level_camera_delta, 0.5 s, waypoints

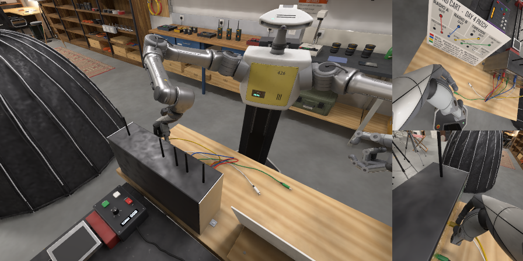R -161 565 586, -4 90 -43, -76 25 60, 0, tips 18 40 122, 19 61 123, 7 48 68, -12 47 60. L 422 391 372, -54 49 69, 13 -76 64, 13, tips 16 -30 122, 18 -72 124, 6 -46 80, -11 -43 71. Base. Camera 1576, -2 64 77, 100 3 0

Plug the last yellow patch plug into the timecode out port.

R498500497499500500500t503523489i505479487m500500500r500500500 L499501499500500500499t500500500i500500500m500500500r500500500 B500500500
